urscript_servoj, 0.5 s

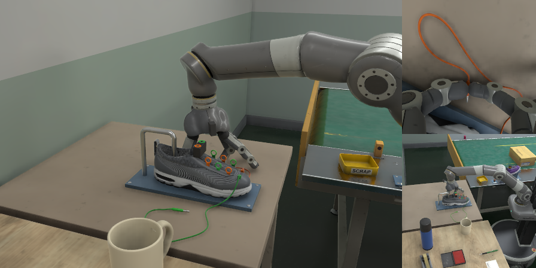R joints -17 44 -27 62 -16 98 96, 718 11 4, -6 -7 -100, -67 -73 9, 0, tips 0 -13 157, 30 114 166, 0 8 160, -30 114 166. Torso joints 540. Camera 279 761 452, 49 -79 -37, -85 -53 1
servoj([-0.2922, 0.7599, -0.4678, 1.0802, -0.2761, 1.7091, 1.6789])
rq_move(255)
set_thumb([0.000, -0.013, 0.157])
set_index([0.030, 0.114, 0.166])
set_middle([0.000, 0.008, 0.160])
set_ring([-0.030, 0.114, 0.166])
set_torso([0.540])

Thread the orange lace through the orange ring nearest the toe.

servoj([-0.2780, 0.7199, -0.4586, 1.1296, -0.2886, 1.6828, 1.6011])
set_thumb([0.000, -0.007, 0.154])
set_index([0.030, 0.098, 0.175])
set_middle([0.000, -0.003, 0.154])
set_ring([-0.030, 0.098, 0.175])
